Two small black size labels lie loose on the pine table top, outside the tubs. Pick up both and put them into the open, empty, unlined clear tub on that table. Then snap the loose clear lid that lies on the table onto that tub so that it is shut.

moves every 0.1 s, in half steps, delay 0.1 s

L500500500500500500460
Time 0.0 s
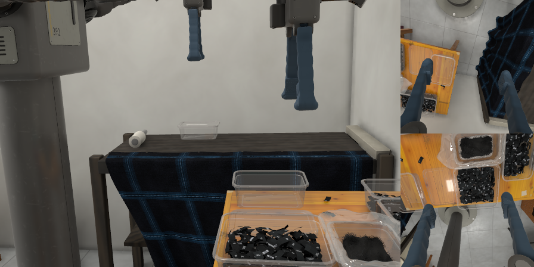C511 R542522417500600500494500400124e477472366 L499505516500600500506500600124e482433597

L521518492498482501460
L553544477492454502460
L585570464488430504460
L599582456487418505460
L603584455487416505460
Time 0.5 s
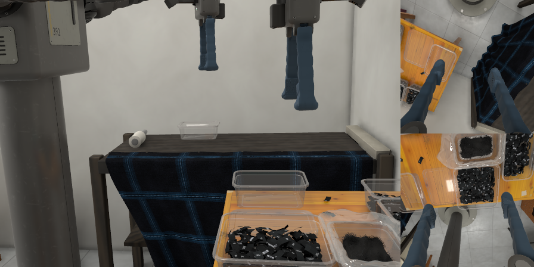C511 R542522417500600500494500400124e477472366 L508512511499600496479504598084e485438595

L603584456487414502460
L603584456487414502460
L605584455487412500466
L605584455485412501500
L605586455485412501500
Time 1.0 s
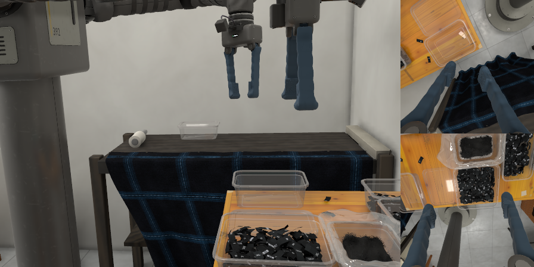C511 R542522417500600500494500400124e477472366 L530530502501599487425510565043e494453587

L605586455485414501500
L605584455485414501500
L606584457487414500500
L606584457487412502500
L605584455487412502500
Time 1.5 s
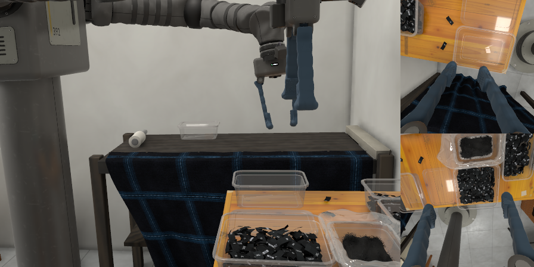C511 R542522417500600500494500400124e477472366 L555550492510597480401510500041e500472572

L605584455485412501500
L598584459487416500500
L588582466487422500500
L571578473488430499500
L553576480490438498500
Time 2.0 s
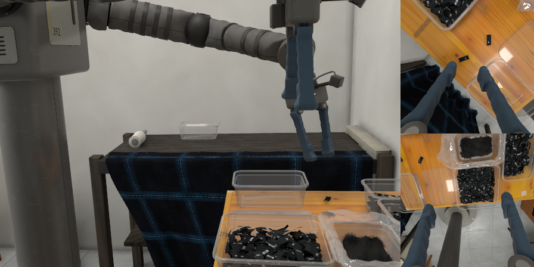C511 R542522417500600500494500400124e477472366 L574568483519596480418505443041e502487552

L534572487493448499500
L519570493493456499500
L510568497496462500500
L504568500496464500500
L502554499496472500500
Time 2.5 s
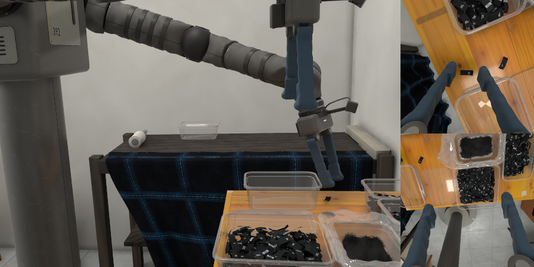C511 R542522417500600500494500400124e477472366 L579582482524595483439501421041e500494542

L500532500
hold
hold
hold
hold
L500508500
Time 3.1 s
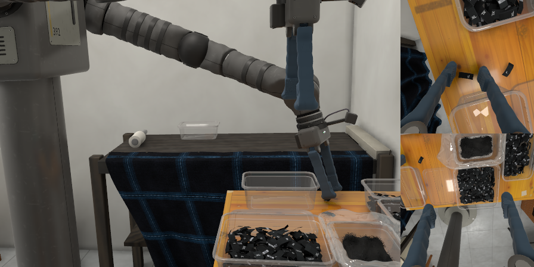C511 R542522417500600500494500400124e477472366 L579587482526595483447500415041e498498539

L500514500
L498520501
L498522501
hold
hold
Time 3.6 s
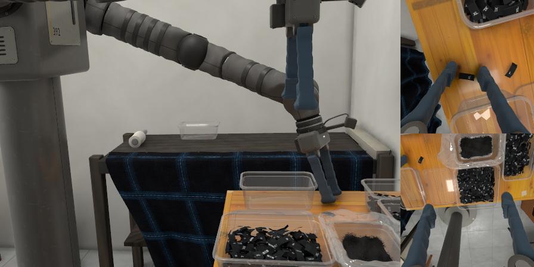C511 R542522417500600500494500400124e477472366 L579590482526595484447500415041e497500538

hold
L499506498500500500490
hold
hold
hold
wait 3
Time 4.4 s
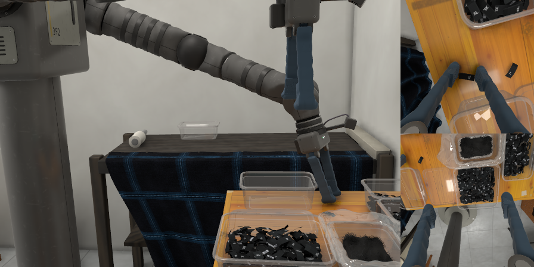C511 R542522417500600500494500400124e477472366 L579590482526595484447500415032e497500537

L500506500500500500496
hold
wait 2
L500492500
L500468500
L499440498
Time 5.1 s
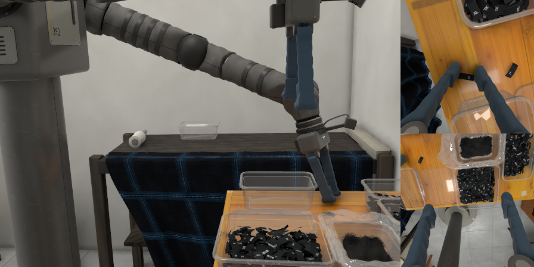C511 R542522417500600500494500400124e477472366 L579590482526595484447500415029e497500537

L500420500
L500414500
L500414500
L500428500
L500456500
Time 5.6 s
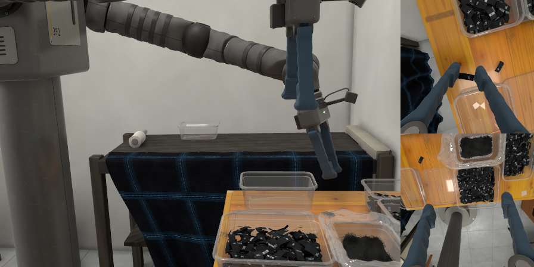C511 R542522417500600500494500400124e477472366 L579572482527595484447500415029e501490547

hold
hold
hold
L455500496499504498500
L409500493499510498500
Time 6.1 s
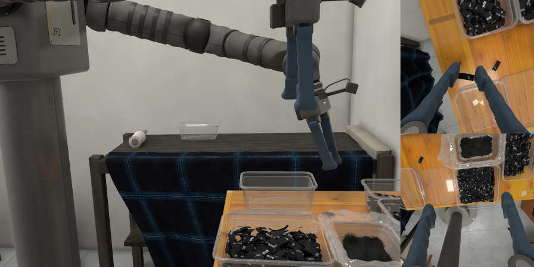C511 R542522417500600500494500400124e477472366 L577569481526595484447500415029e501488549

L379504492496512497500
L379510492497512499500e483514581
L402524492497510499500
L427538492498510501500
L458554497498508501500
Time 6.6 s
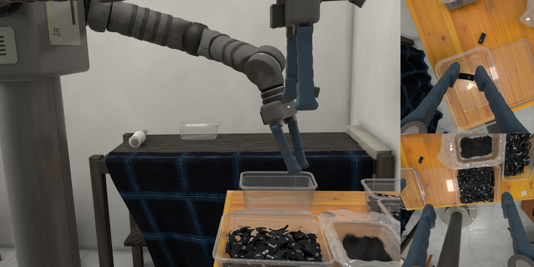C511 R542522417500600500494500400124e477472366 L555573480527594480440500420029e498491564

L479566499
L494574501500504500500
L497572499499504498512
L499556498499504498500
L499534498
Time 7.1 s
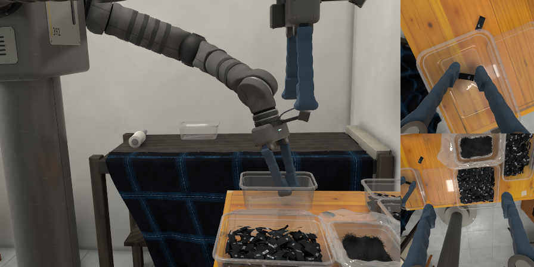C511 R542522417500600500494500400124e477472366 L552587480526594479437500422030e495500562

L500516500
hold
hold
hold
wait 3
L502456499
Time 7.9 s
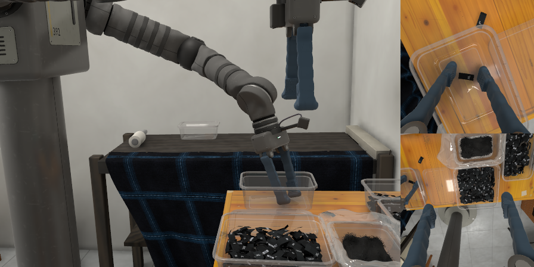C511 R542522417500600500494500400124e477472366 L552589480527594478437500422041e495501562

L504414495500500500482
L518392482500504500500
L530406467500508500500
L552438444499512498500
L571466428496516497500
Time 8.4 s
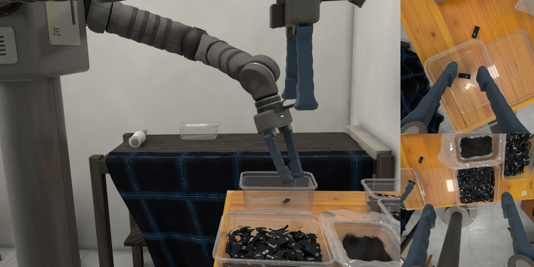C511 R542522417500600500494500400124e477472366 L556573476526594477435500424023e499491560

L576494421495518496500
L574516424495518496500
L557542440497516495500
L543562456497512495500
L524582477498508496500
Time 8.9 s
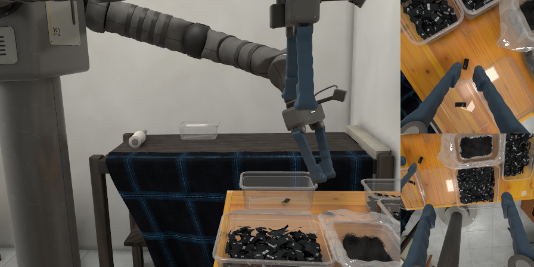C511 R542522417500600500494500400124e477472366 L569573462525593472427499432023e500493542

L511592490498506496500
L504572498
hold
hold
hold
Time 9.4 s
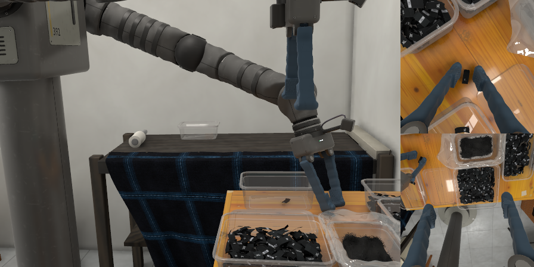C511 R542522417500600500494500400124e477472366 L572588459525592470423500436023e496501530

hold
hold
L500514500
L500524500500500500491
L500524500
hold
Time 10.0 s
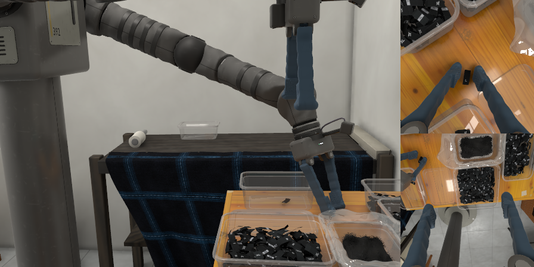C511 R542522417500600500494500400124e477472366 L572590459525592470424500436023e495502528

hold
hold
hold
L500506500500500500495
hold
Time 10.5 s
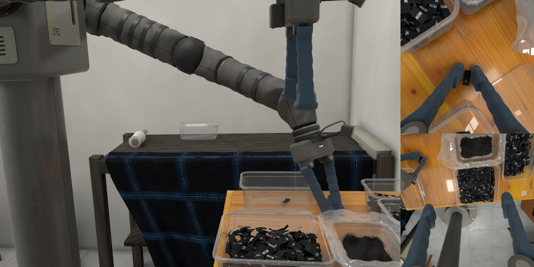C511 R542522417500600500494500400124e477472366 L572591459525592470424500436011e495502528

L500502500
L500480500
L500454500
L502428499
L499418498
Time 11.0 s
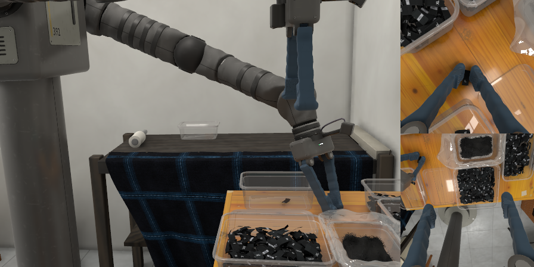C511 R542522417500600500494500400124e477472366 L572586459525592470424500435010e497499532

L500412500
L500418500
L500442500
hold
hold
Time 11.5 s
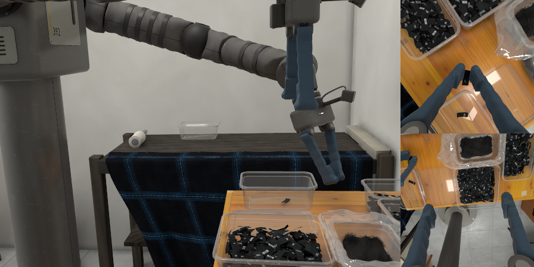C511 R542522417500600500494500400124e477472366 L572570459526592470424500436010e500491538

L498498501
hold
hold
hold
L463500528502492504500
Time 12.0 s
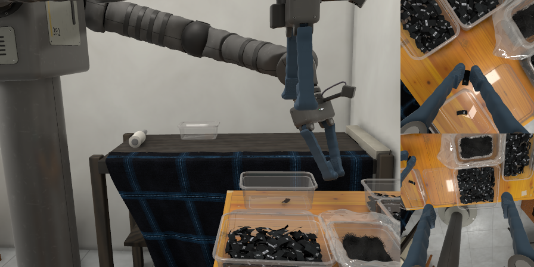C511 R542522417500600500494500400124e477472366 L572570459525592470424500436010e501491538

L425500556504486507500
L397500579505480511500
L389502581505478511500
L393510577506478512500
L405520569506478512500e482508579
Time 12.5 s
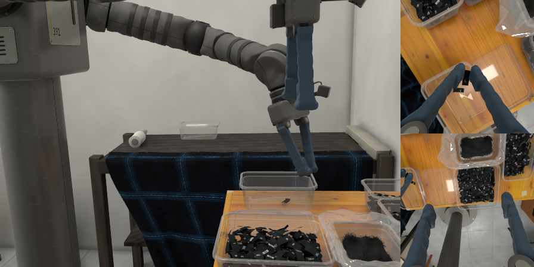C511 R542522417500600500494500400124e477472366 L556570471524594476432499427010e500489560

L427540555506480512500
L449562537505482511500
L471584522505484511500
L487592509505486509513
L495574503503490505500
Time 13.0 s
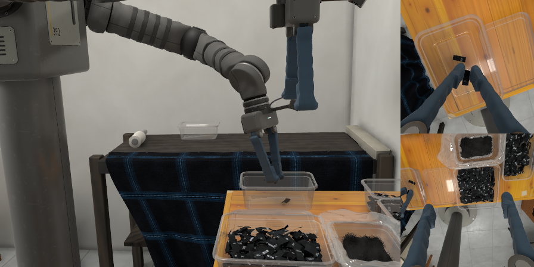C511 R542522417500600500494500400124e477472366 L543581481519597482443497418010e496496564

L498546501
L500520500
hold
hold
hold
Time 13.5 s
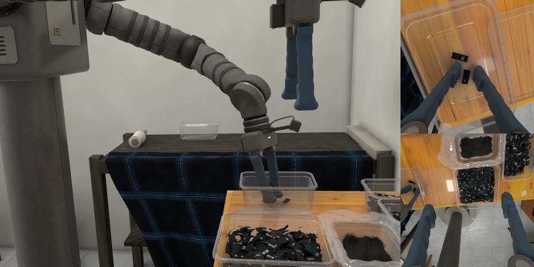C511 R542522417500600500494500400124e477472366 L543589481518597484445496416023e495500563

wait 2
R477532525500502500500 L501454502
R451562550 L498410505
R433588568500504500500 L495384516
R429592572 L486394534
R428594575500504500500 L475412557501500502500
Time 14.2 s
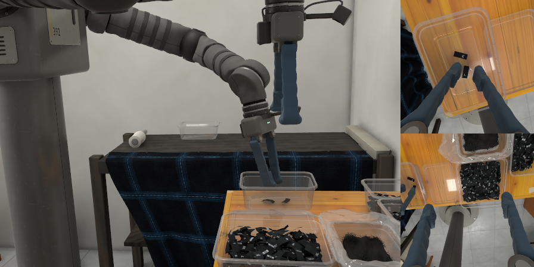C511 R534533425500600500492500400124e476478366 L542575483519597484446497416023e497491569

R426594576e497560515 L468430579
R426594576501504502500e497564521 L462442593
R428592575 L460450601
R428592575501504502500 L457454605
R430594574502504499500 L455454606
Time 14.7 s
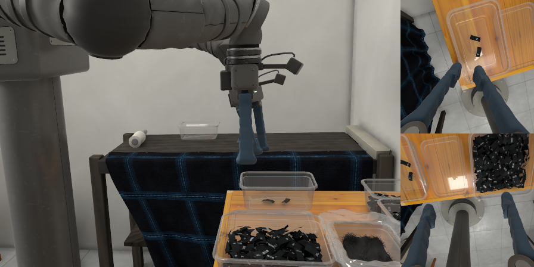C511 R519553441500600500490500401124e476491371 L535561500519597484446497416023e491482589

R438596568502504499500 L457454605
R449598558 L457454605
R466602544500502500500 L457456605
R483606533e481572534 L459458600
R502610517 L470470569
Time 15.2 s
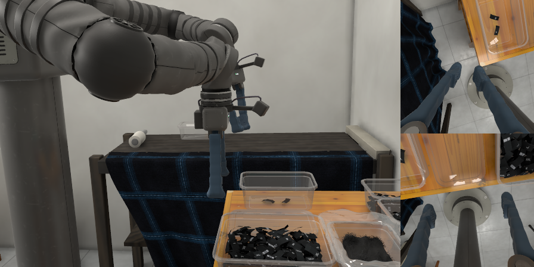C511 R508574454500600500487500401124e474505378 L526551523519597484446497416023e476474610

R514608506 L484484535
R515576499
R510540497
hold
hold
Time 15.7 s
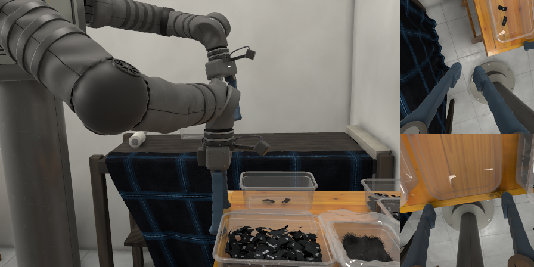C511 R510591455500600500487500401124e471513382 L523548530518597484446496416023e473473613

R500500500
hold
R506502499
R521504496
R527506495500500500491
R521504496
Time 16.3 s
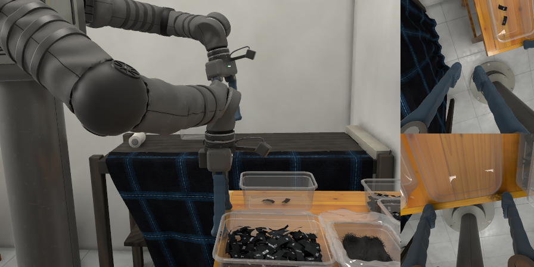C511 R511591455500600500487500401124e471513383 L523548530518597484446497416023e473473613

hold
hold
hold
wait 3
R486492498
R462478495
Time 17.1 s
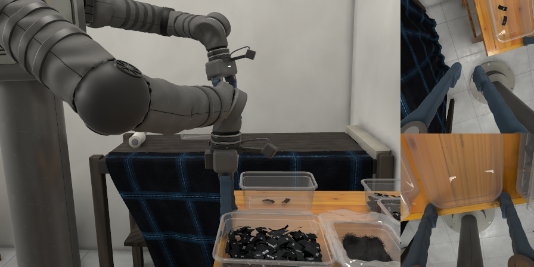C511 R513592454500600500487500401118e472513383 L523548530518597484446497416023e473473613

R447452493
R452424493
R470402498
R489392505
R506406521
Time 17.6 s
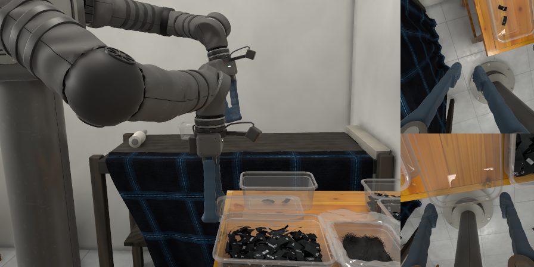C511 R505578453501600500487500401118e473505376 L523548530518597484446496416023e473473613

R523436545
R535470565
R544496581e542506582
R548512590
R550518594
